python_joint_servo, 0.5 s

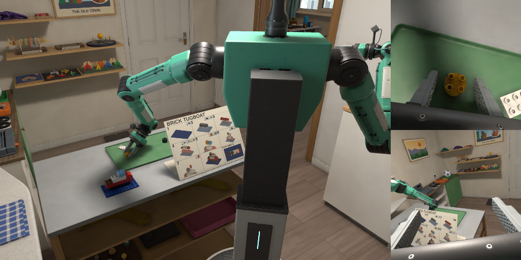R joints 13 32 31 129 -67 84 -26, 429 -289 1396, 34 94 -7, 94 -34 -2, 110. L joints 36 62 -86 64 58 -79 -26, 325 708 823, -52 49 -70, 69 72 0, 56. Torso joints 857. Base. Camera -1009 79 1700, 87 16 -46, 18 -98 -1
right.servo_j([0.228, 0.554, 0.535, 2.251, -1.162, 1.472, -0.456])
right.gripper.move(0.110)
left.servo_j([0.637, 1.087, -1.498, 1.114, 1.007, -1.382, -0.448])
left.gripper.move(0.056)
torso.move(0.857)
base.move(0.000, 0.000, 0.000)

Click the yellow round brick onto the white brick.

left.servo_j([0.637, 1.084, -1.498, 1.108, 1.009, -1.384, -0.454])
left.gripper.move(0.020)
